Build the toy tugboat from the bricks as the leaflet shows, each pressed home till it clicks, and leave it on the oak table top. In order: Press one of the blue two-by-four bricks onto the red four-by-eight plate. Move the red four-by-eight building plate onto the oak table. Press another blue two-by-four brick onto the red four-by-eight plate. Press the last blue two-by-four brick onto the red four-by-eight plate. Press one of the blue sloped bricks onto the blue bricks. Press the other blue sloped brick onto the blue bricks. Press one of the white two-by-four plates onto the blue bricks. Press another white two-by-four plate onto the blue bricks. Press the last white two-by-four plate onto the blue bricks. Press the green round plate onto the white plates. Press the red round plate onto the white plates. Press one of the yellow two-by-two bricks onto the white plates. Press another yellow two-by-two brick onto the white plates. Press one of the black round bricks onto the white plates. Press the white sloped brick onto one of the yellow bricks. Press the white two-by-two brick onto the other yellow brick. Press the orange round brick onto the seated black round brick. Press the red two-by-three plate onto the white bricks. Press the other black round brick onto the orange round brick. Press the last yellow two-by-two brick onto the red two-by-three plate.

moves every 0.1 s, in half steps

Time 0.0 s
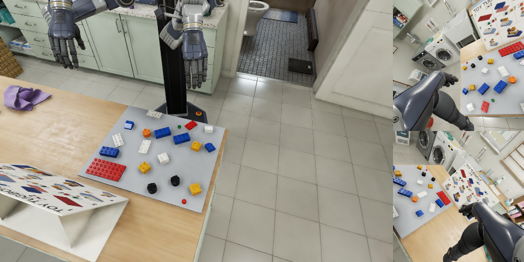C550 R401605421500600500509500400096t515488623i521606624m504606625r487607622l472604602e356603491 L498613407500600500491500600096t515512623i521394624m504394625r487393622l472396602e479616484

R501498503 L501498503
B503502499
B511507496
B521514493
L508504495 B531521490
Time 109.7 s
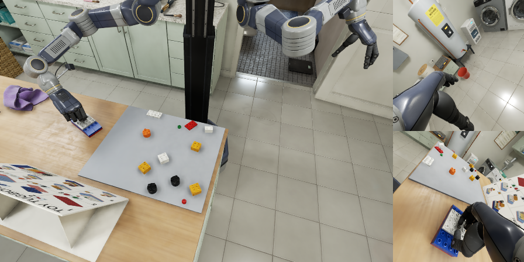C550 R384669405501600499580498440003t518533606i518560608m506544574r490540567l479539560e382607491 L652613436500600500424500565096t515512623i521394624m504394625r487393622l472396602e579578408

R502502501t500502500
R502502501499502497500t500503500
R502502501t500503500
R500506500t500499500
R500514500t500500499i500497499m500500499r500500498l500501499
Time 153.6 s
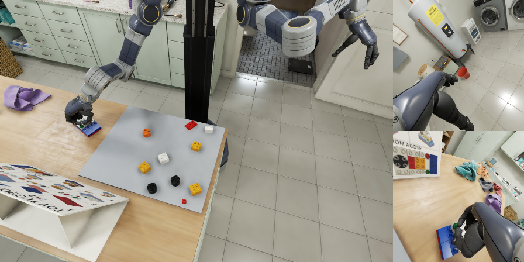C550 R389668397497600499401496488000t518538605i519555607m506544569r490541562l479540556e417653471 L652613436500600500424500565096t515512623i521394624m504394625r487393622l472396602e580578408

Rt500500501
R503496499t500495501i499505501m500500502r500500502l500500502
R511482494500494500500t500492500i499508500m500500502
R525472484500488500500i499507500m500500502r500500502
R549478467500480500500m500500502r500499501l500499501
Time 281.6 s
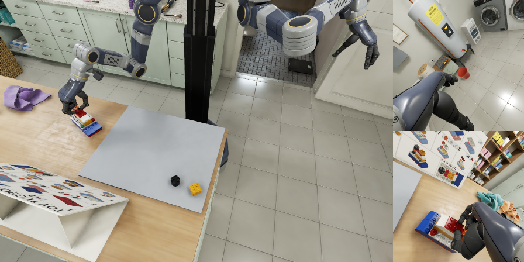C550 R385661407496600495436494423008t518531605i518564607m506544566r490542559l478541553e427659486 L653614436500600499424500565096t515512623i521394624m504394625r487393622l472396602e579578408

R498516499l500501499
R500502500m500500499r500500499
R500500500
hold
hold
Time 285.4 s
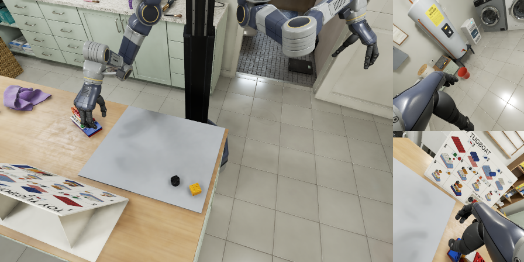C550 R415651386499600498468498405047t515516624i523579626m506577625r490540566l478539559e414651470 L652613436500600500424500565096t515512623i521394624m504394625r487393622l472396602e579578408

R584498444500472500500t500506499i500497499m500496499r500500498l501500498e487478450
R584498444500470500500t500501500i500499500m500499500r500499500l501500500e493478446
R584498442499470497500t500505500i500496500m500497500r500500499l501500499e498478444
R582498444499472497500t500498500i500499500m500501500r500500501l500500501e501476441
R582500444500472500500m500501500e506474440
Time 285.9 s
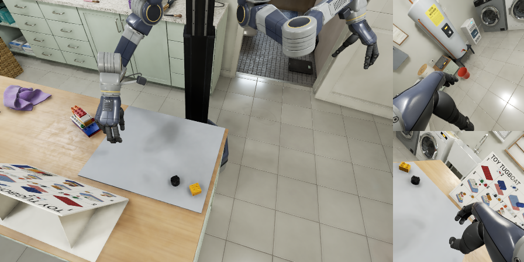C550 R439651370500600499495499400039t515520624i523575625m506574625r490540565l479539559e412645455 L652613436500600500424500565096t515512623i521394624m504394625r487393622l472396602e580578408

R584500444500470500500e511472438
R584498444498470499500t500499500
R582498444498472499500
R582498444500472500500
R582498442500472500500
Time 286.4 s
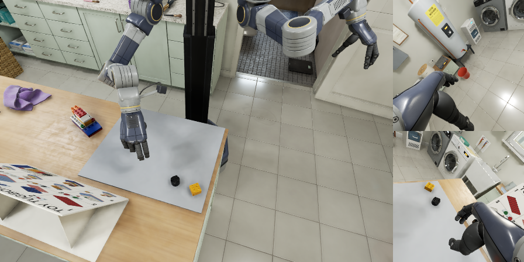C550 R462651354500600500523500403043t515518624i523575625m506575625r490540566l479539559e418636437 L652613436500600500424500565096t515512623i521394624m504394625r487393622l472396602e580578408

R582500442498472499500
R582508444499472497500
R576518448500472500500e544466453
R558536460498478499500e538480468
R539554472498486499500
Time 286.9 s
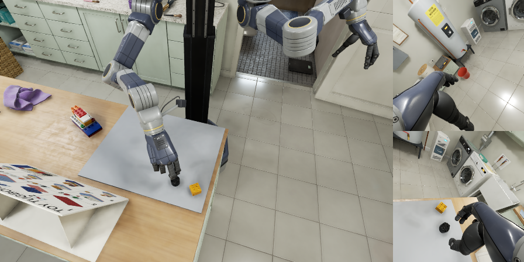C550 R484655339500600501547501412043t515518624i523576625m506575625r490540566l479539559e430627423 L653613436500600500424500565096t515512623i521394624m504394625r487393622l472396602e580578408

R518558487498492499500
R503548499
R497528503
hold
hold
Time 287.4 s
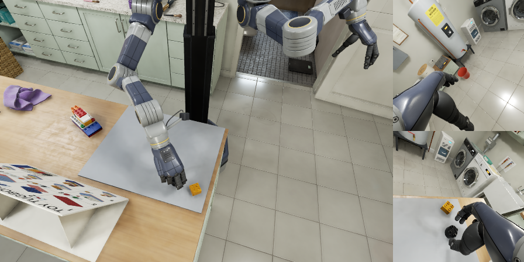C550 R487666337500600500550500414043t515518624i523576625m506575625r490540566l479539559e433630424 L653613436500600500424500565096t515512623i521394624m504394625r487393622l472396602e580578408

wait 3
R497498503
hold
R497498503
hold
hold
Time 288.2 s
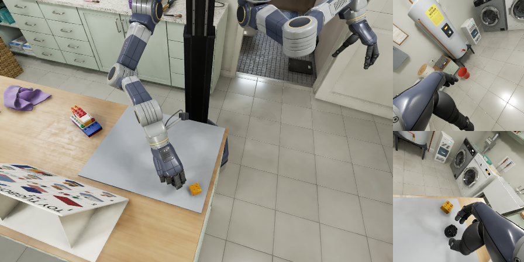C550 R486665337500600500550500414043t515518624i523576625m506575625r490540566l479539559e432631424 L653613436500600500424500565096t515512623i521394624m504394625r487393622l472396602e580578408

hold
R499508502
R499520502
R499524504
R499522504
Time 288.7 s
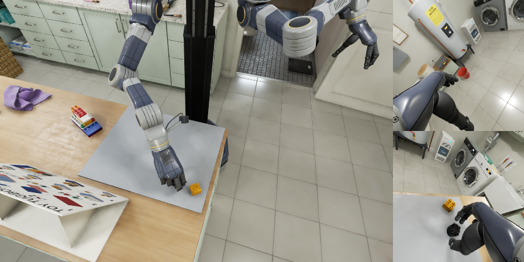C550 R486670337500600500550500414043t515518624i523576625m506575625r490540566l479539559e433632425 L653613436500600500424500565096t515512623i521394624m504394625r487393622l472396602e580578408

R499516502
R499508502
hold
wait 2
Rt500505500i500496500m500496500
hold
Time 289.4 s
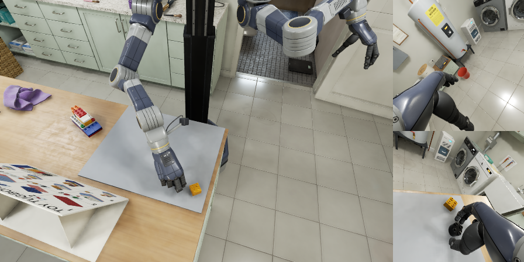C550 R486672337500600500550500414039t515520624i523573625m506573625r490540566l479539559e433633426 L653613436500600500424500565096t515512623i521394624m504394625r487393622l472396602e580578408

Ri500496500m500495500
Rt500503500i500496500m500496500
Rt500503500i500496500m500496500
Rt500503500i500496500m500496500
Rt500504500i500496500m500496500
Rt500499500i500496500m500495500
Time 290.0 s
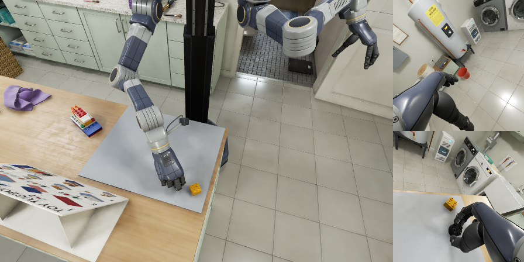C550 R486671337500600500550500414028t515524624i523567625m506567625r490540566l479539559e433633426 L653613436500600500424500565096t515512623i521394624m504394625r487393622l472396602e580578408

Rt500503500i500499500m500499500
Rt501513497i500496499m500496498r500500498l500500498
Rt502524493i499493497m500492496r500500497
Rt502524493i499490497m500490496r500500497l501500497
R499486502t502523493i498488497m499488496r500500497
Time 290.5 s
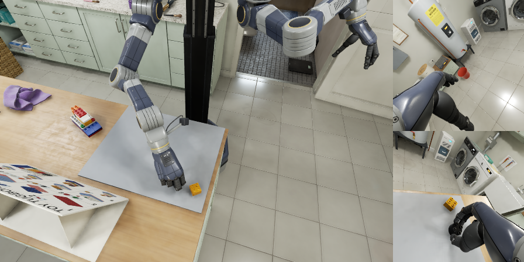C550 R486671337500600500550500414024t516527624i524567625m506566625r490540563l479539557e433633426 L653613436500600500424500565096t515512623i521394624m504394625r487393622l472396602e580578408

R499464502r500500497l501501498
R491440507500502500500r500500497l501501498
R482422514500506500500r500500497l500500498e478476491
R461424528500512500500l500500498
R438442545501520498500r500501497l500500498
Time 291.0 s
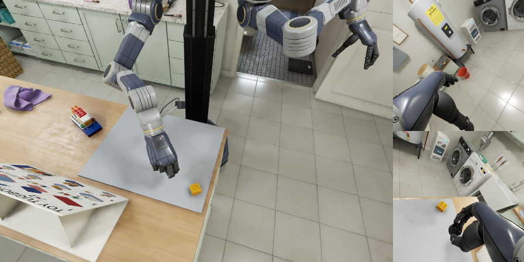C550 R480654341500600499544500410024t516527624i523566625m505565625r490540559l479540553e428629425 L653614436500600500424500565096t515512623i521394624m504394625r487393622l472396602e580578408

R423464556501526498500
R416482562502528501500l500501498
R414494561502528501500
R414500561502528501500r499501499e463528558
R414502563502528501500
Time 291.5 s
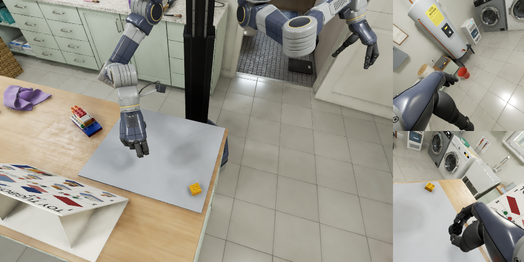C550 R457650357500600499519499402024t516527624i523566625m505565625r490541557l478541551e417637439 L653613436500600500424500565096t515512623i521394624m504394625r487393622l472396602e580578408

R414502563502528501500
R414500563502528501500t501523492i499488496r500501499l500501500
R414500563500528500500
R414500561500528500500e488524560
R414500561502528501500e491518557
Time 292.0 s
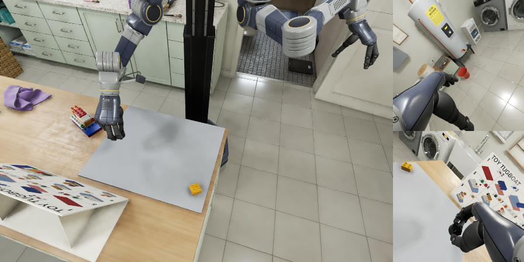C550 R434651374500600499492499400024t515527624i524566625m505565625r490542556l478542551e412645457 L652613436500600500424500565096t515512623i521394624m504394625r487393622l472396602e580578408

R414502563502530501500e498518555
R414502563502530501500
R414500561502528501500
R416500562502528501500
R416500562500528500500
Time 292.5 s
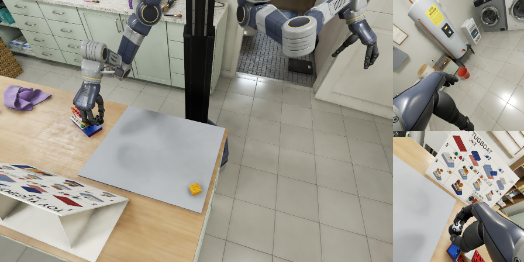C550 R410651391500600500465500406024t515527624i524566625m505565625r490542556l478542551e413651472 L652613436500600500424500565096t515512623i521394624m504394625r487393622l472396602e580578408

R414498561500528500500e505508543
R414500561502528501500e501504537
R416500562502528501500e502504533
R419500559500526500500
R425498555500524500500
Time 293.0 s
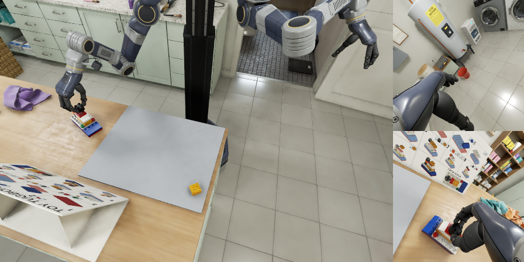C550 R387651407500600500442500419024t515527624i524566625m505565625r490542556l478542551e415653482 L652613436500600500424500565096t515512623i521394624m504394625r487393622l472396602e580578408

R440502545502520501500
R457508533502516501500
R475508520
R490502509499504502500
hold
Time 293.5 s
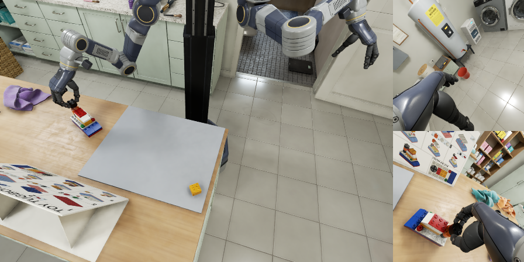C550 R379652413500600500434500425024t515527624i524566625m505565625r490542556l478542551e416654485 L652613436500600500424500565096t515512623i521394624m504394625r487393622l472396602e579578408

hold
hold
hold
R502500501
hold
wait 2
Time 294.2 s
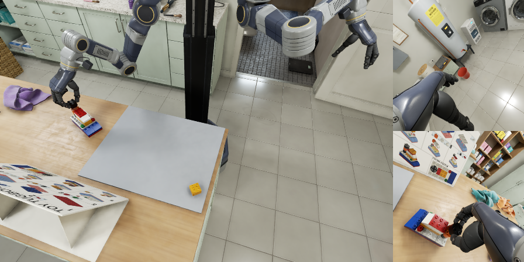C550 R379652412500600500434500425024t515527624i524566625m505565625r490542556l478542551e416654485 L652613436500600500424500565096t515512623i521394624m504394625r487393622l472396602e579578408

R502502501499498502500
R502504501499496502500
R501506503
R501508503
R502506501
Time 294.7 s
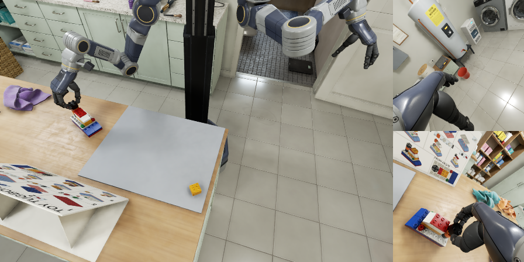C550 R379654412499600500435499424024t515527624i524566625m505565625r490542556l478542551e418655486 L652613436500600500424500565096t515512623i521394624m504394625r487393622l472396602e579578408

R502504501497500501500
R502504501
R499504502500500500500
R499504502
hold
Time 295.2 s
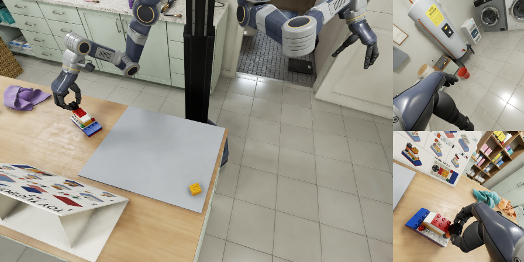C550 R379655412498600499435498424024t515527624i524566625m505565625r490542556l478542551e419655486 L652613436500600500424500565096t515512623i521394624m504394625r487393622l472396602e579578408

R499504502t502522493i498488496m501488494r500501500
R499508502
R502514501
R502520501t502523493m499489496
R502526501
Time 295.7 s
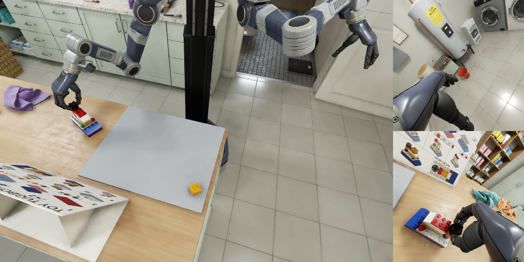C550 R379655412498600498435497424024t514527624i524565624m506565624r490543556l478542551e420656486 L653613436500600499424500565096t515512623i521394624m504394625r487393622l472396602e579578408

R502532501i498490498
R499532502
R499524502
R499512502
R501500503
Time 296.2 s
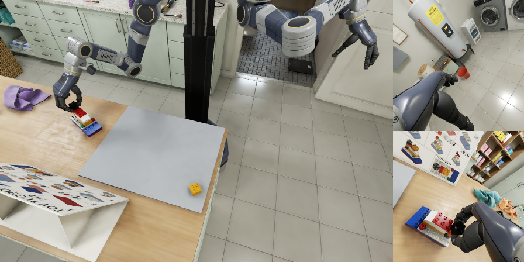C550 R379658412498600499435498424024t513527624i524566625m506565625r490543556l478542551e422657486 L652614436500600500424500565096t515512623i521394624m504394625r487393622l472396602e579578408

hold
hold
hold
R499498502
R500494500e490494503
R502496501503500508500e494496504
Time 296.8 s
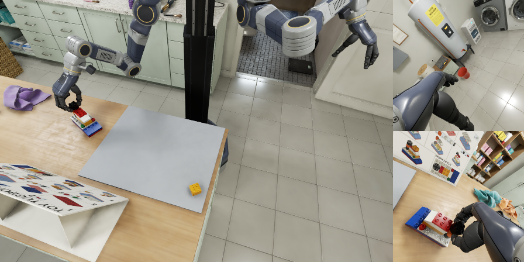C550 R379657412499600499435499424024t514527624i524567625m506565625r490543556l478542551e421656486 L652613436500600500424500565096t515512623i521394624m504394625r487393622l472396602e579578408

R501498503505500515500
R502500501
R502502501501500503500
R499504502
R499504502
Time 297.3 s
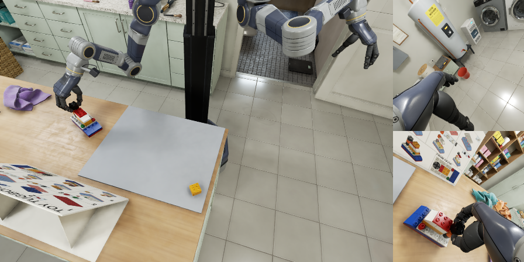C550 R379657412492600502436496424024t514527624i524567625m506565625r490543556l478542551e422657487 L652613436500600500424500565096t515512623i521394624m504394625r487393622l472396602e579578408

R499504502
R499506502
R499512502
R499520502
R499526502
